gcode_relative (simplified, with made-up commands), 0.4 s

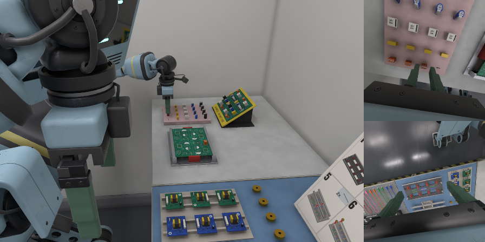R 317 -385 347, 0 0 -100, 0 100 0, 110. L 437 465 49, 1 0 -100, 0 -100 0, 26. Base. Camera 392 -643 570, 9 88 -47, 100 -10 1

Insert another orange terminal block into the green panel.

T2 G91 G1 X0.0 Y1.4 Z-9.2
